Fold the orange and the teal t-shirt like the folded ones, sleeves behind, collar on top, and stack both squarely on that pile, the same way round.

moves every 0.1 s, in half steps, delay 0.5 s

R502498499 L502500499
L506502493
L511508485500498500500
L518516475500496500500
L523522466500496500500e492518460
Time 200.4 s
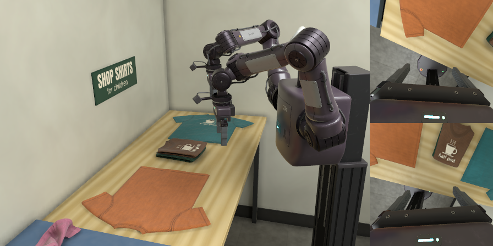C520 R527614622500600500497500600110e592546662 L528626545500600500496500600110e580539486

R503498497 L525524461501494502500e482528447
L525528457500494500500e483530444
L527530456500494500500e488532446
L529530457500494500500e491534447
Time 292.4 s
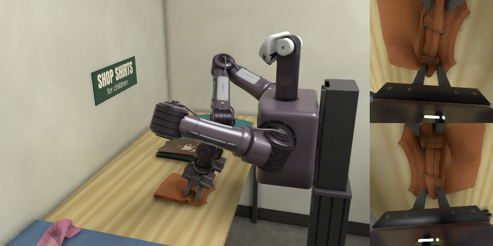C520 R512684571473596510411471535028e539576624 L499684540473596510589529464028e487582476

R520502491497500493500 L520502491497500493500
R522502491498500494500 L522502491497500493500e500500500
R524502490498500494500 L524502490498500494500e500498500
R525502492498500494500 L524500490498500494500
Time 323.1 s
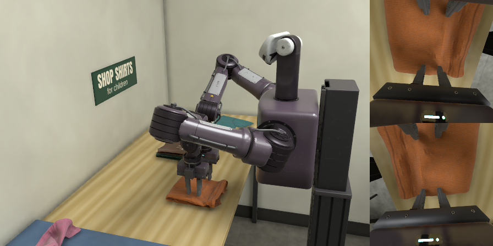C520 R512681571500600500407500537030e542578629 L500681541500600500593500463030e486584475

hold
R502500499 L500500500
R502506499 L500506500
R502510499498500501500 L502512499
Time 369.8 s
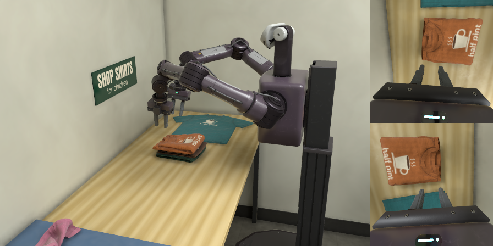C520 R483648682484598488408489537036e568570710 L466648640497598520592510463036e507571561

R537512474497500497503 L546510496500500496503
R538514471496500495500 L546516496500500496500
R538516473496500495500 L546518496499500494500
R535518474497500497500 L543520495499500494500
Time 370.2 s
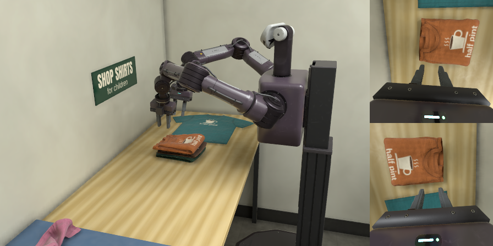C520 R487648679484598487407490537036e570570712 L471648640498598520593510464036e507571558

R532522478496500495500 L540522496500500496500
R528524479 L535522496500500496500
R524524481497500497500 L531524496499502494500
R523524483496500495500 L528526495
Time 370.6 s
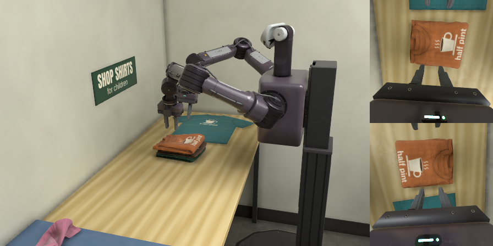C520 R495651673487598485407494537036e572571715 L481651639501598520593507464039e506573555

R521526487 L524526496500500496500
R519528488 L522528495e496510502
R517532488e494510501 L519534494
R516538491 L516536496
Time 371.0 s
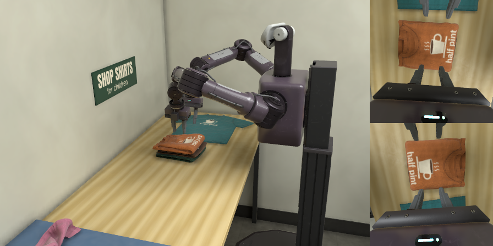C520 R501657669490598482407497537039e573574717 L489656639505598520593503464039e505576553

R512538493 L514538496
R509536496 L510536498
R507532497 L508532499
R507526497 L507526497
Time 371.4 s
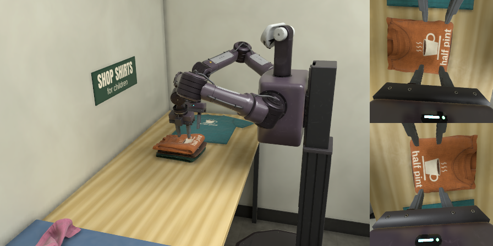C520 R505663666492598481407500537039e572577719 L494663638507598520593500463039e504578552

R506518498 L506520498
R502508499 L504510498
R502502499
hold
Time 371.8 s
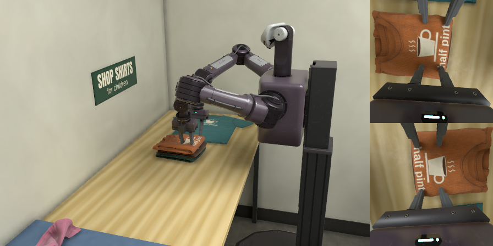C520 R507671665492598481407500537039e571581719 L496671637507598520593500464039e502582553

hold
hold
hold
R502500499 L502500499
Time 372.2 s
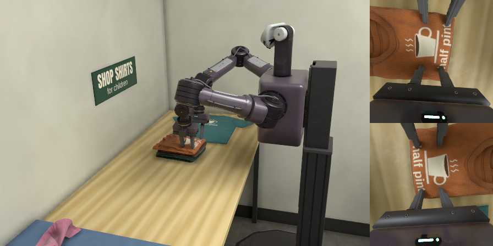C520 R508675664492598481407499537039e570582720 L497675637507598520593500464039e502584553

R502502499 L502502499
R501504497
R501506497 L502502499
R501506497 L502502499
L502502499
R502502499 L502502499
R502504499
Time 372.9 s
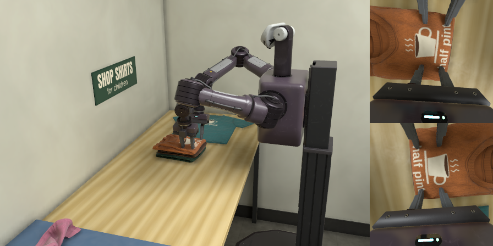C520 R508675664492598481407499537039e570582720 L497675637507598520593500464039e502584553

L502502499
hold
L502502499
R502504499
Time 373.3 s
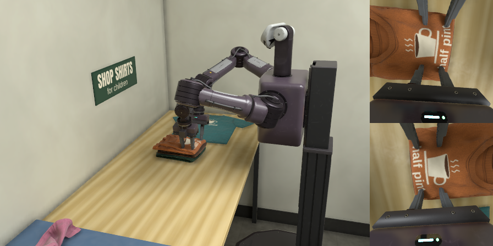C520 R508676664492598481407499537039e570583720 L497676637507598520593500464039e501584553

L503502501
hold
L502502499
hold
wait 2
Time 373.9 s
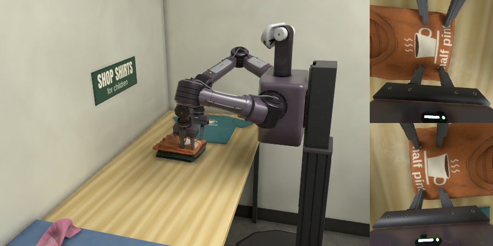C520 R508676664492598481407500537039e570583720 L497676637507598520593500464039e501584553

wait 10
R503496501 L501494497498500501500
R503486503502500499500 L500484496
R502474506504500498500 L498472494496500502500
R501464508506500498497 L496464491494500502497
R502460510506500498500 L496460491494500502500
R501458508506500498500 L496458491494500502500
R502456510507500497500 L496456491494500502500
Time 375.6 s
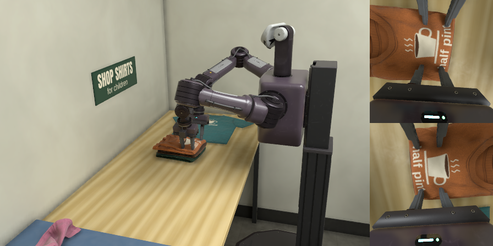C520 R508676664492598481407500537039e570582720 L497675637507598519593500464039e502583553

R502458510507500497500 L493456490494500502500
R504458509506500498500 L493458490493500503500
R504458509506500498500e503472486 L496460491492500501500e514470513
R502460510506500498500 L496460491494500501500e519462514
